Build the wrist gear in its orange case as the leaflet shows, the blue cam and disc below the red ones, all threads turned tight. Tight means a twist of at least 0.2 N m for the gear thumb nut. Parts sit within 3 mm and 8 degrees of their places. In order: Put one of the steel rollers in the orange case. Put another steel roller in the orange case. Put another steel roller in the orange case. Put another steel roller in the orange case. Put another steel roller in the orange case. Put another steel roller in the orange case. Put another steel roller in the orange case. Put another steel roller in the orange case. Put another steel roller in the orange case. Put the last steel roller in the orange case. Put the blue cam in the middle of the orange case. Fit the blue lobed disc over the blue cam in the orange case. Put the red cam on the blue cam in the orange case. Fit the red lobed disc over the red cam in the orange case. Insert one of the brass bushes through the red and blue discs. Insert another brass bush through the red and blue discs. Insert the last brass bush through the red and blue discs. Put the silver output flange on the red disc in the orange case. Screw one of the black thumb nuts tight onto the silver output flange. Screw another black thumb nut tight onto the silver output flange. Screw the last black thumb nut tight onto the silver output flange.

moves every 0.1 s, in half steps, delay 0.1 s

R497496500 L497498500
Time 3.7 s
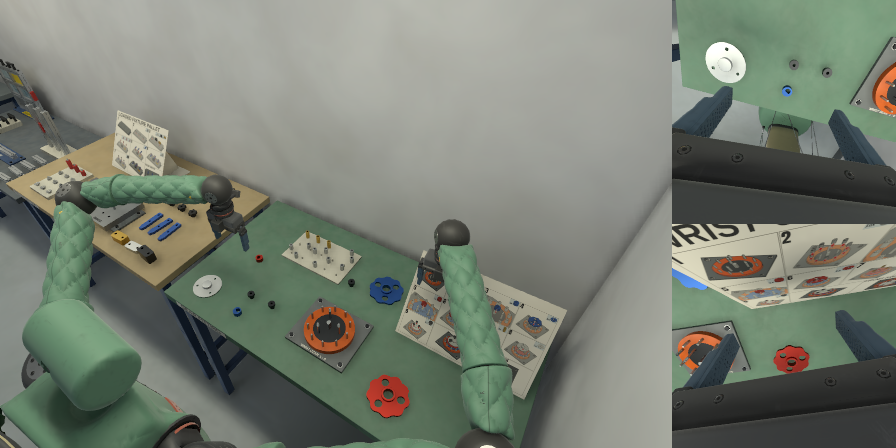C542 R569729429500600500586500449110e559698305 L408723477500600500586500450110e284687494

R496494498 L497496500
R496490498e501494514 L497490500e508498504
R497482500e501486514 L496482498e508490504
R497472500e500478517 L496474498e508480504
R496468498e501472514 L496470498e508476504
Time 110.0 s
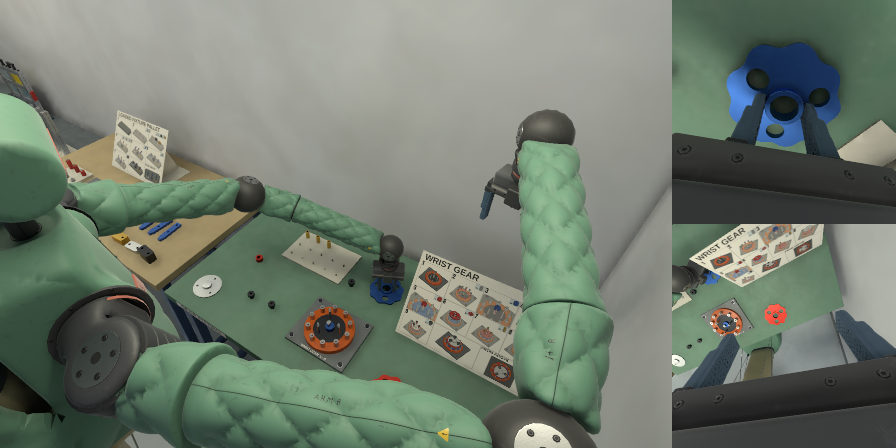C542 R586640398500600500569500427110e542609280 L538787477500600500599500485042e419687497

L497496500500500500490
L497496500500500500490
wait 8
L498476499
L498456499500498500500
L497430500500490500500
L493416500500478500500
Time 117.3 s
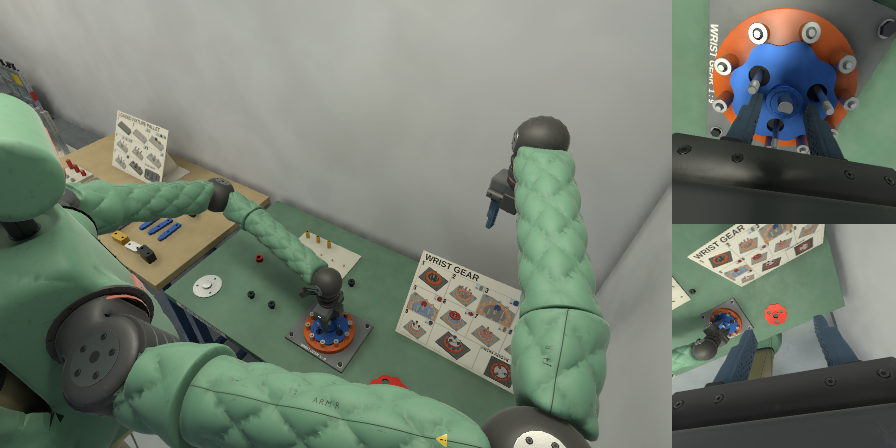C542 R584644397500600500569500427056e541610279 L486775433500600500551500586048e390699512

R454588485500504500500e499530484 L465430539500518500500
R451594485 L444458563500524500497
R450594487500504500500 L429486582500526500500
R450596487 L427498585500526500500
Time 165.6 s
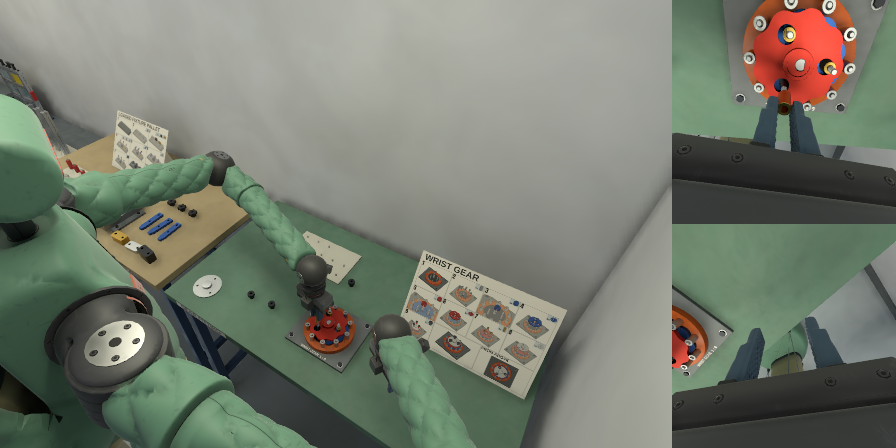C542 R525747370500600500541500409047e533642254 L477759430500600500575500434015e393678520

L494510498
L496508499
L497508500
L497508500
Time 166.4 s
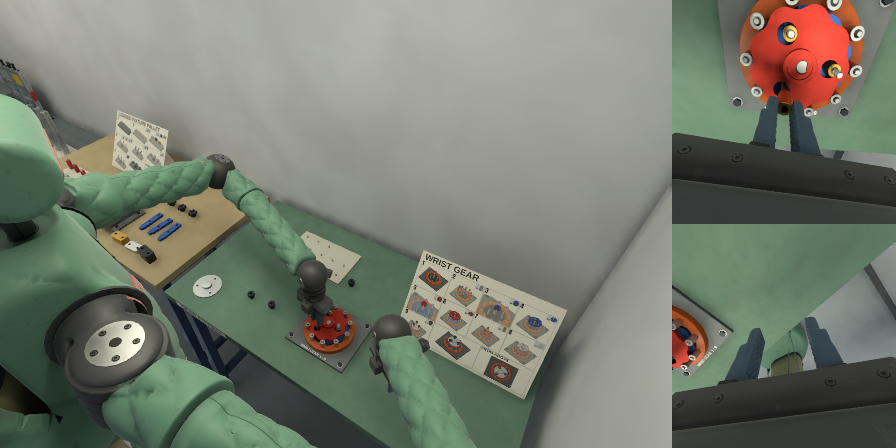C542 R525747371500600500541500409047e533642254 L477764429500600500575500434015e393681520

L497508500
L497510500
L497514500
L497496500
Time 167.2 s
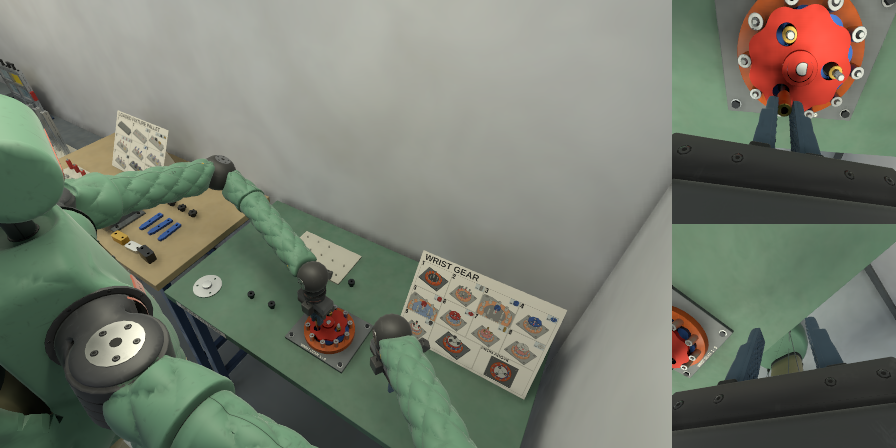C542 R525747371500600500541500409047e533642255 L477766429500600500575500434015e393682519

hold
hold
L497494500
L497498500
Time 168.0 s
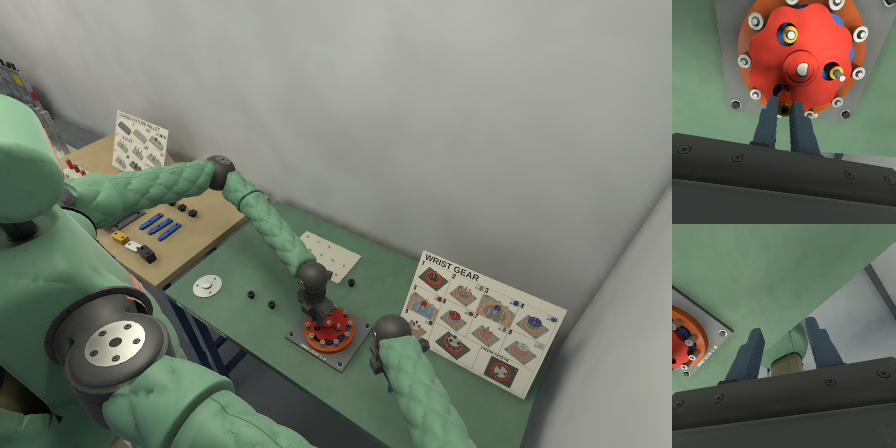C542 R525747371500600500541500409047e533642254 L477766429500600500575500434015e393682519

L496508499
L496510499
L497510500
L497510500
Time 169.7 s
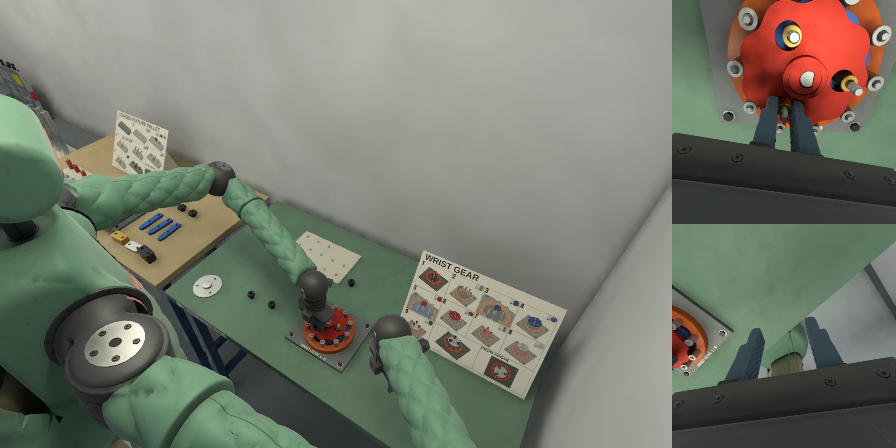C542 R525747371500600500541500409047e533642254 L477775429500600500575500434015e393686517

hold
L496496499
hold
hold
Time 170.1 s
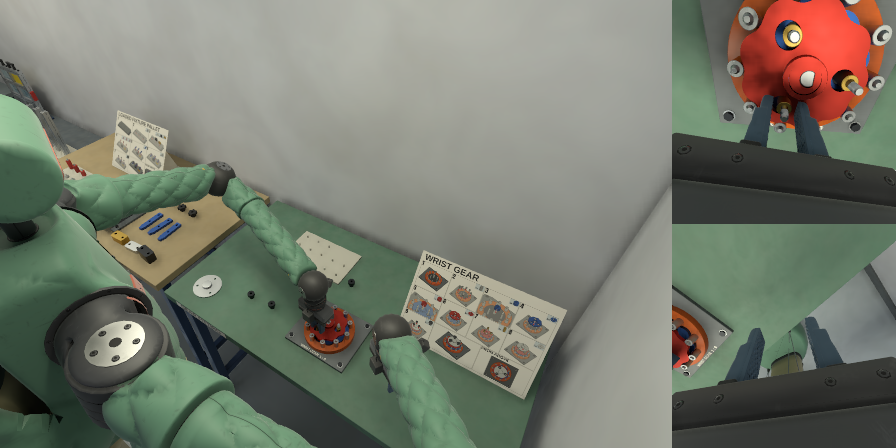C542 R525747371500600500541500409047e533642254 L477775429500600500575500434026e393686517

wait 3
L497480500
L493460502
L473442512502498501500
L448440525502498501524
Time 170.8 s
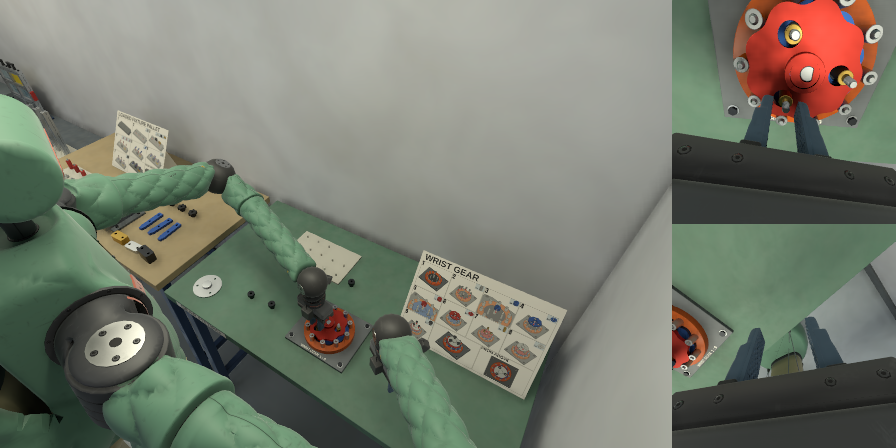C542 R525747371500600500541500409047e533642254 L476770430500600500575500434026e392684518

L421454540500496500500
L407480549500496500500
L397492555500496500500
L399496553500496500500
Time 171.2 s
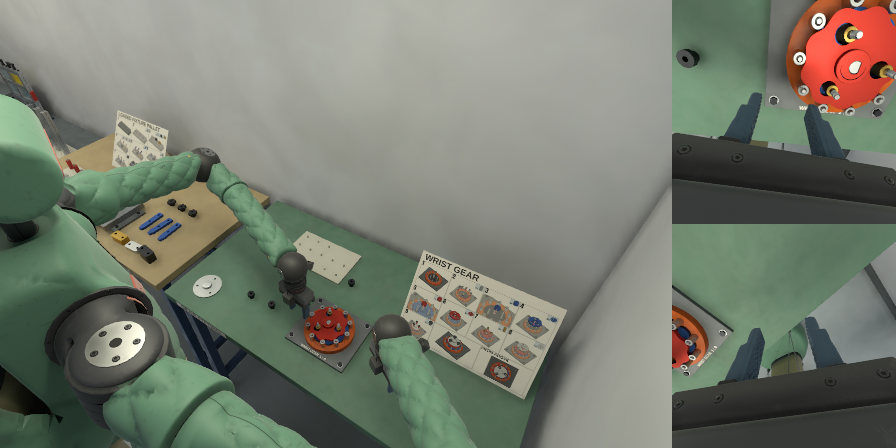C542 R525747371500600500541500409047e533642255 L460763438500600500577500436050e379679527

L397500552500496500500
L400500552500496500500
L400498552500496500500
L397498552502496501500
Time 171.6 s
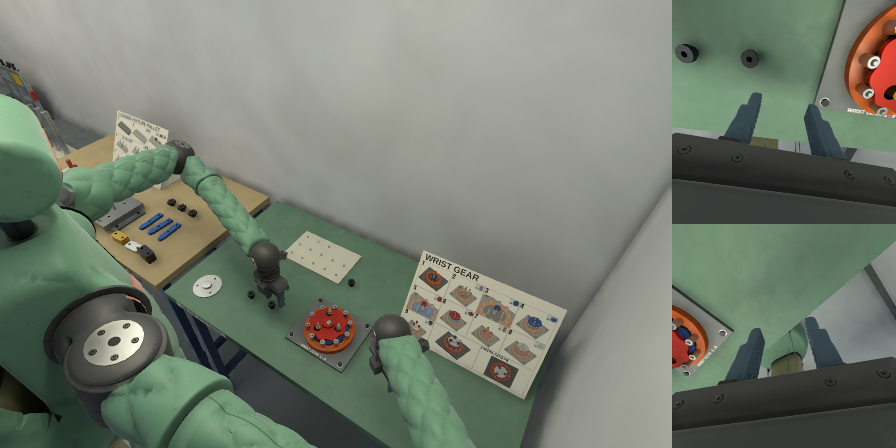C542 R525747371500600500541500409047e533642254 L439763449501600500578500438050e356676535

L394500552500496503500
L397500552499496502500e386470513
L399500553500496500500e385466508
L400498552500496500500
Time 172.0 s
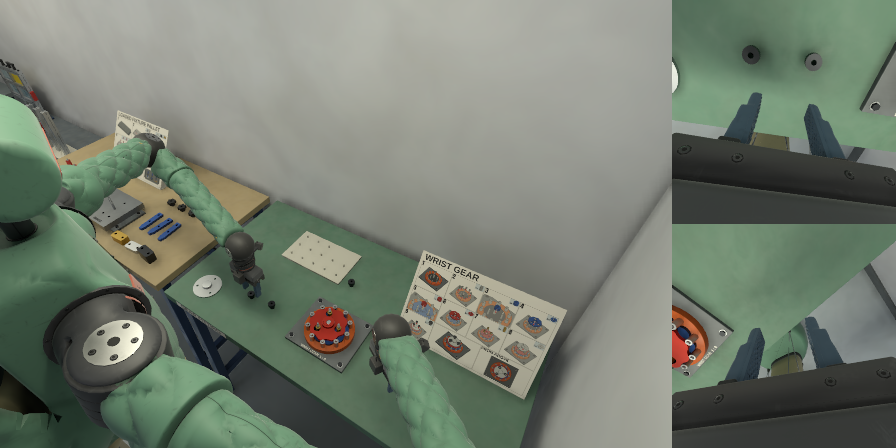C542 R525747371500600500541500409047e533642254 L418763460500600500580500440050e331670539

L401498553500494500500
L399500553
L400500552500496500500
L398500550500496500500
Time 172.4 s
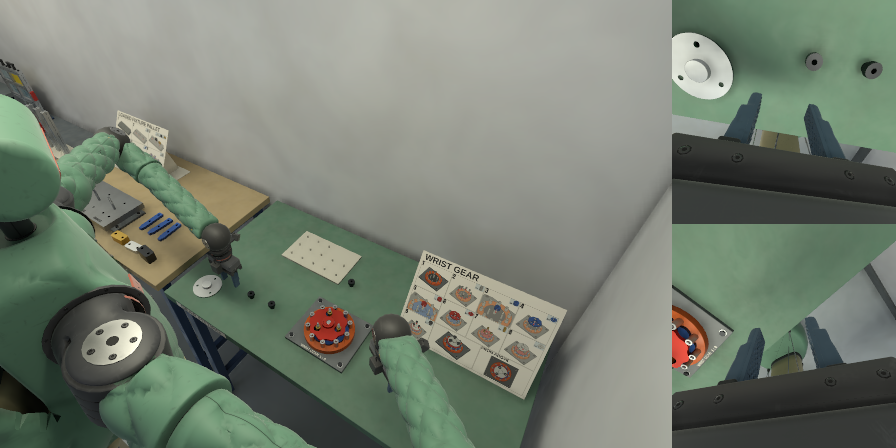C542 R525747371500600500541500409047e533642254 L397763471500600500582500443050e304663538

L397500552500496500500e382452470
L403504551502496501500
L411514547502496501500
L420528542500496500500
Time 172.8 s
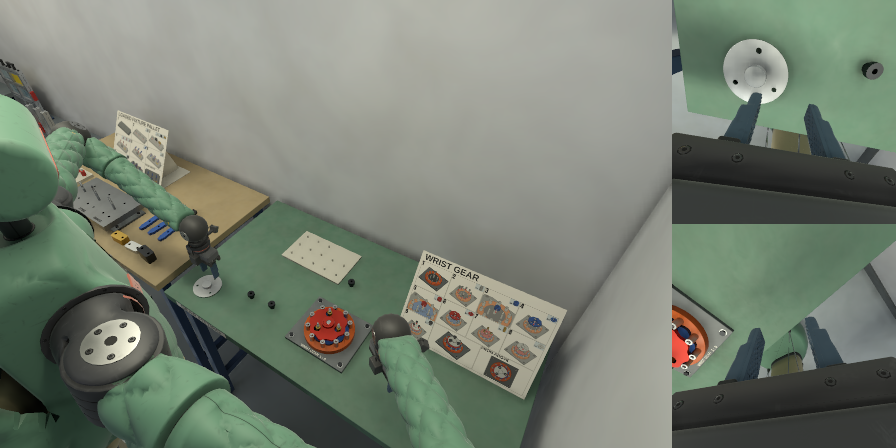C542 R525747371500600500541500409047e533642254 L377764482500600501584500445050e277654531

L450532525
L480530510
L500516500
L501506498
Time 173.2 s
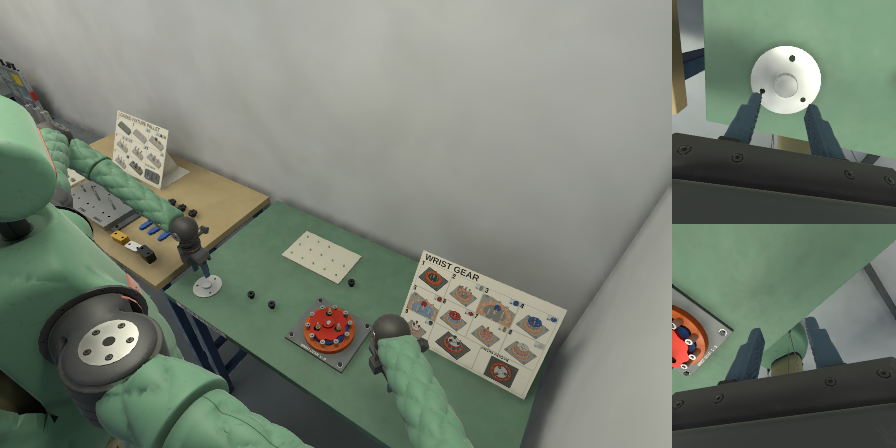C542 R524747371500600500541500409047e533642255 L368770487501600500584500446050e267652526

hold
hold
hold
hold
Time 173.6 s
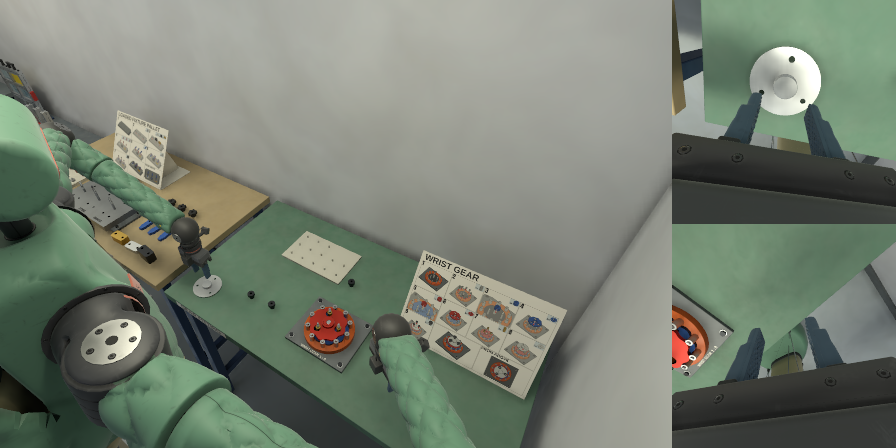C542 R525747371500600500541500409047e533642255 L368771487500600501584500446050e267652526

L500524497
L501552496
L501566498
L498562499
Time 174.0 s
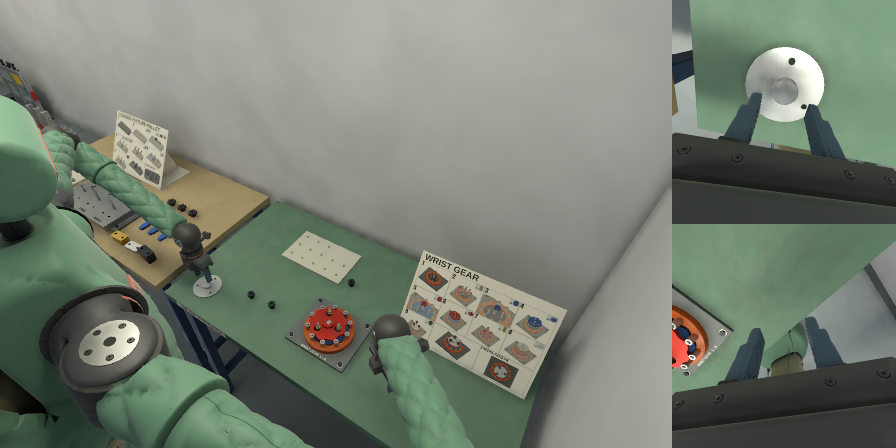C542 R525747371500600500541500409047e533642255 L369778486500600500584500446050e270655527

L498546499500500500500e534522511
L497528498
hold
L497502498
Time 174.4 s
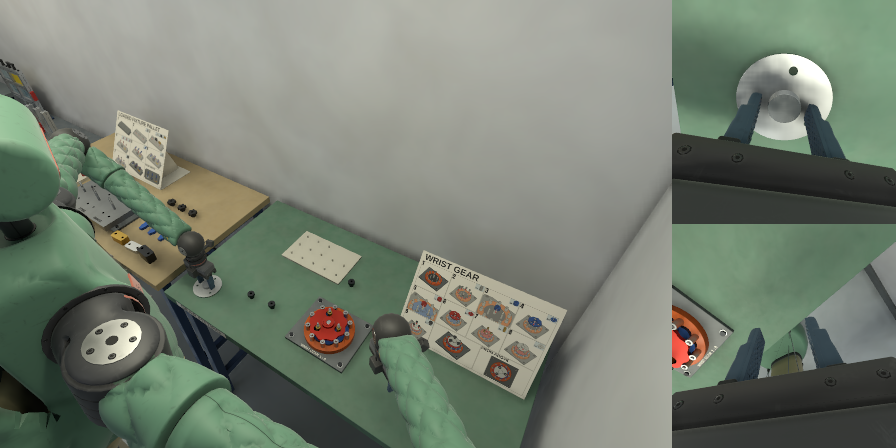C542 R525747371500600500541500409047e533642254 L369787487500600500584500447050e275659529

hold
L498498499500500500460
L498498499500500500460
L500498500500500500460
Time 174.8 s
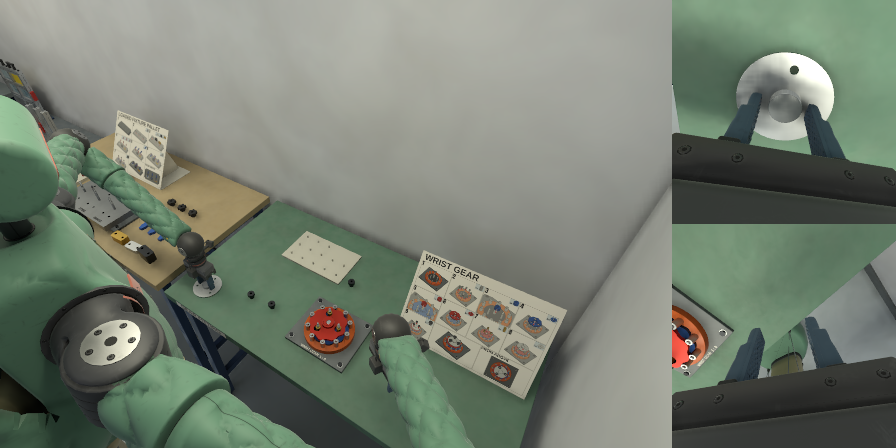C542 R525747371500600500541500409047e533642254 L368787486500600500584500446042e275660529

L498498499500500500465
hold
hold
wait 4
L498482499
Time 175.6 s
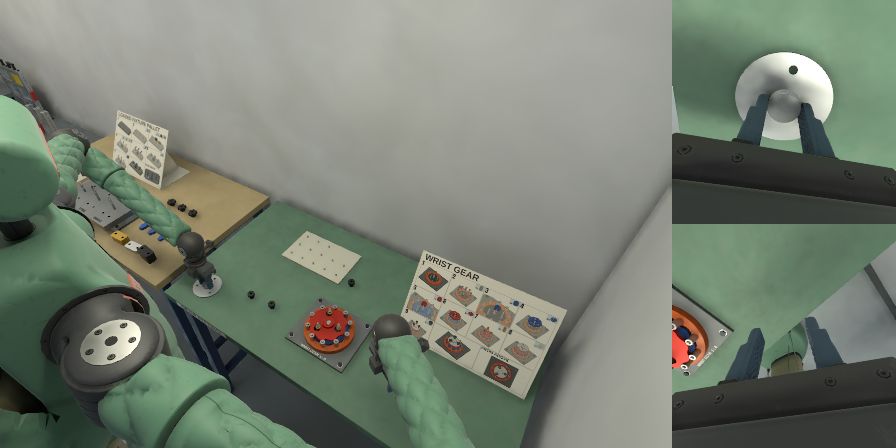C542 R525747371500600500541500409047e533642254 L368787486500600500584500446035e275660529

L501462498
L517440491500496500500
L540428478500494500500
L568442467500492500500
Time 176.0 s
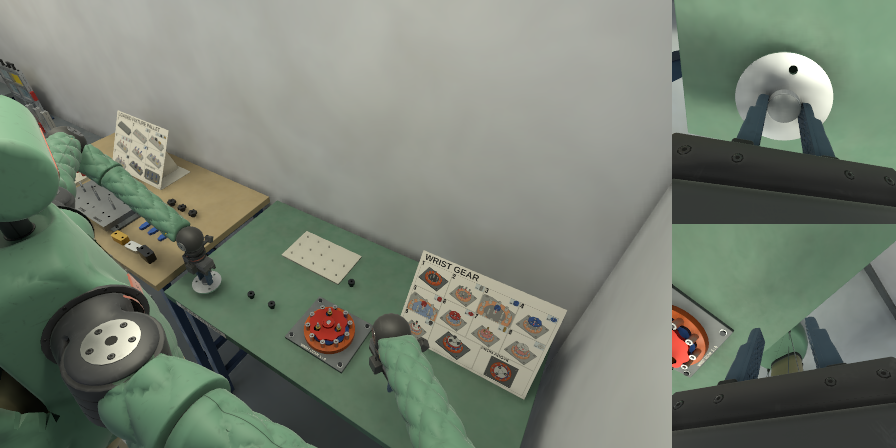C542 R525747371500600500541500409047e533642254 L371779485500600500585500448035e273657529

L587462459500490500500e594524535
L600476456500488500500e616534536
L597480456500488500500e618534530
L597482453500488500500
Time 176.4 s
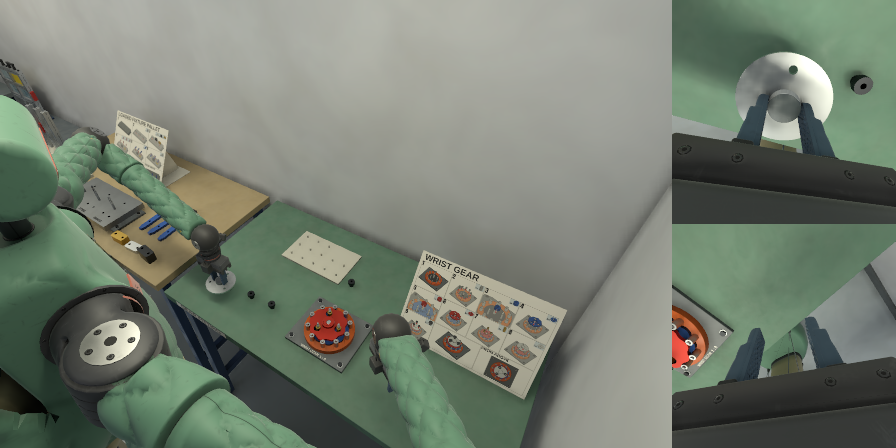C542 R525747371500600500541500409047e533642255 L389771477500600500589501455035e289661534

L595482455501488498500
L594482454500488497500
L594484454498490499500
L598482454500488500500e626528504
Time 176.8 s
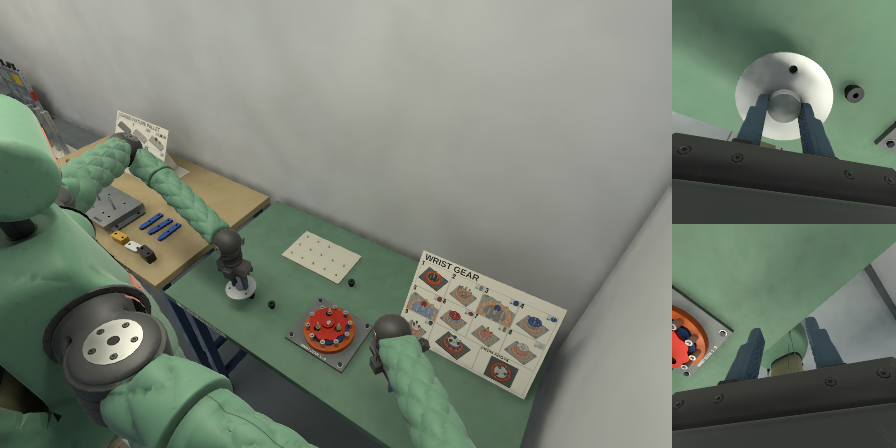C542 R525747371500600500541500409047e533642254 L410768468500600500593500463035e312669538

L600482456501488498500e625524498
L600482456500488497500e619524490
L594484456498490499500e612524485
L594482456500490500500e612522483
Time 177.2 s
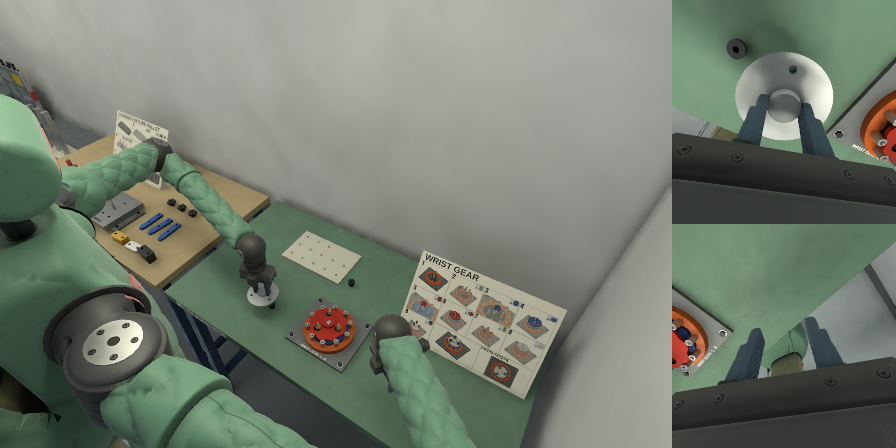C542 R525747371500600500541500409047e533642254 L431765458500600500596500471035e337675538

L595482455501488498500e614520477
L594482456501488498500
L595482455498488499500
L597482456498488499500
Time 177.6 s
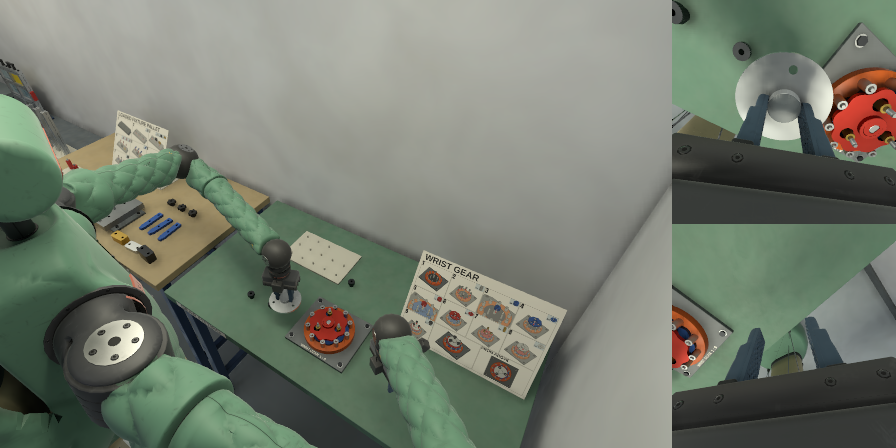C542 R525747371500600500541500409047e533642254 L452762449500600500598501479035e359679533

L597482456501488498500
L596482458501488498500
L594484456501490498500
L587498459500490497500
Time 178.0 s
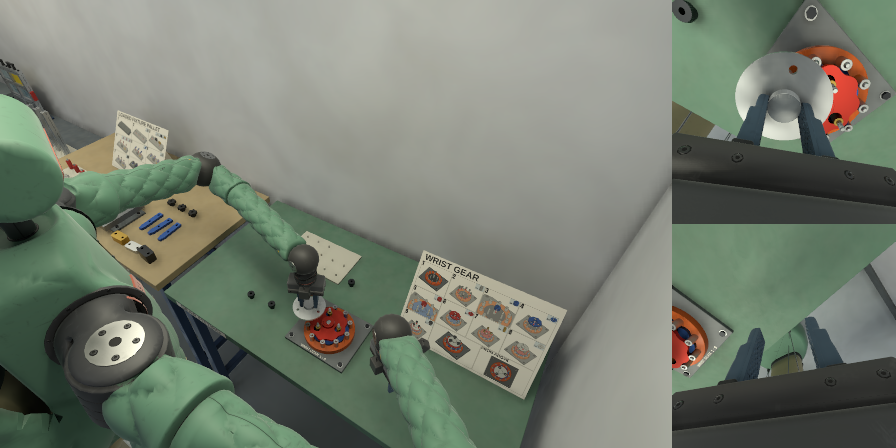C542 R525747371500600500541500409047e533642254 L473759440500600500599500487035e380682526

L576512463500490497500
L543522480
L512522494
L496514502500500500500
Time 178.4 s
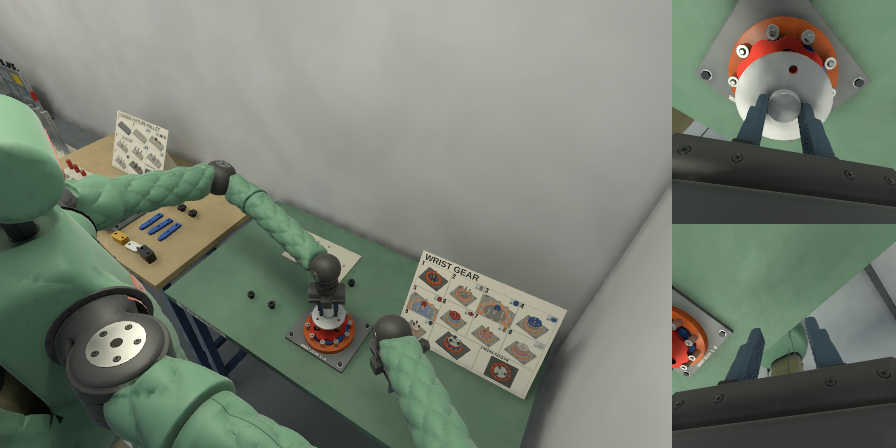C542 R525747370500600500541500409047e533642255 L486763434500600500600500493035e393685517

hold
hold
hold
L497498498
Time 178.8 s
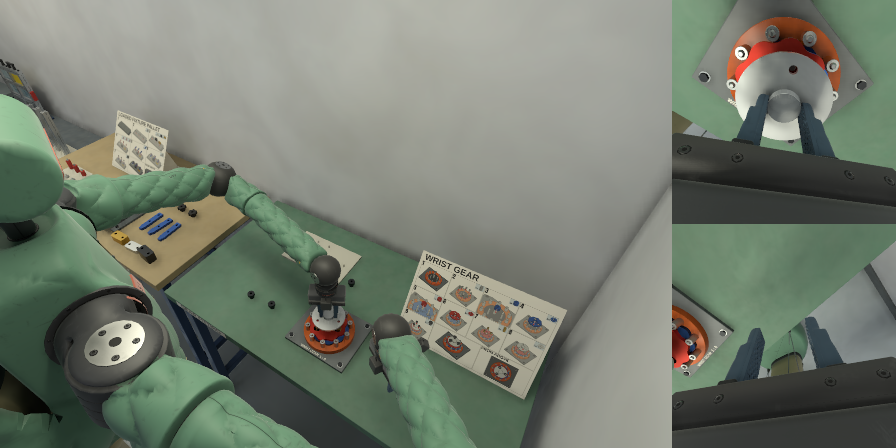C542 R525747371500600500541500409047e533642254 L486764434500600500600500493035e394686517

L497502498
L496506499
L497508500
L497508500
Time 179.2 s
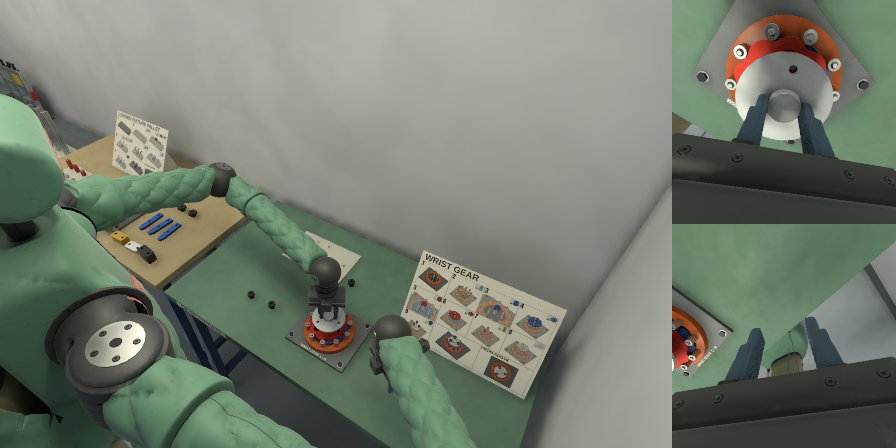C542 R525747370500600500541500409047e533642254 L486766433500600500600500492035e394687516

L497508500
L497508500
L497506500
L497506500
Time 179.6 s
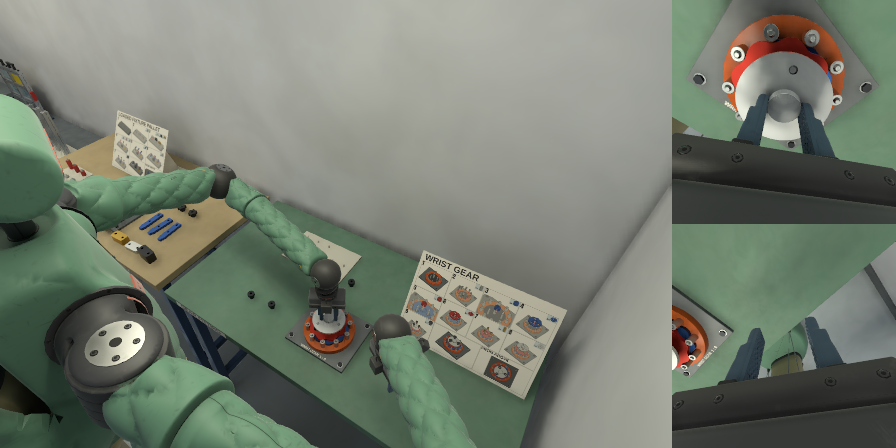C542 R525747371500600500541500409047e533642254 L486768434500600500600500493035e393688516

L497508500
L496508499
L496508499
L496510499
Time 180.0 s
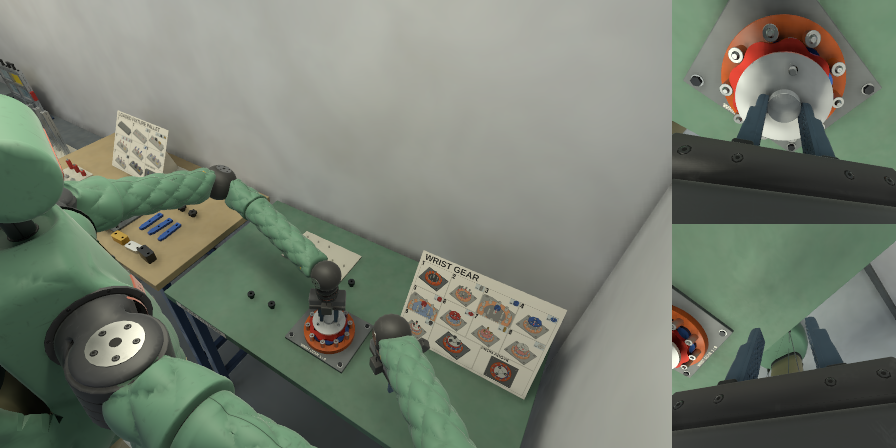C542 R525747371500600500541500409047e533642254 L486770434500600500600500493035e393689516

L497496500
hold
hold
hold
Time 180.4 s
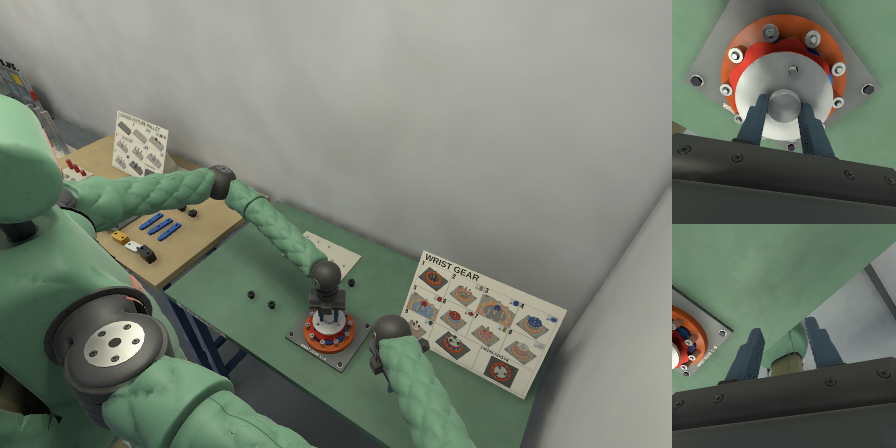C542 R525747371500600500541500409047e533642255 L486770434500600500600500493035e393689516

hold
hold
L496496499
L496494499
hold
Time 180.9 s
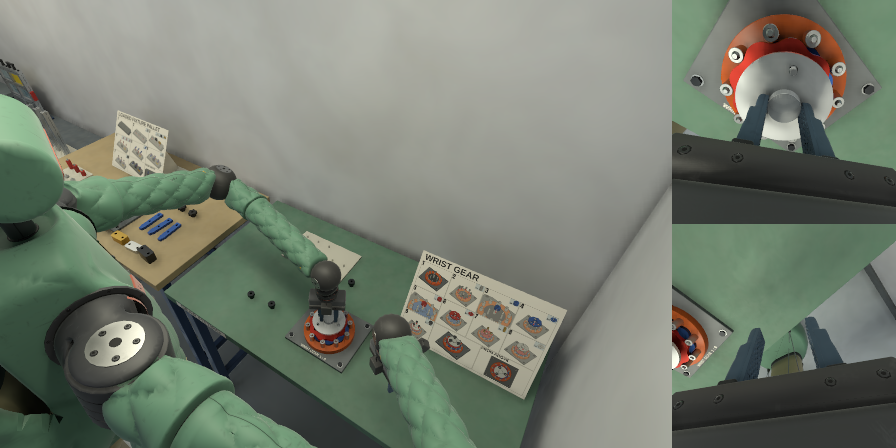C542 R525747371500600500541500409047e533642254 L486770434500600500600500493035e393689516

L496500499
L496506499
L497508500
L497506500
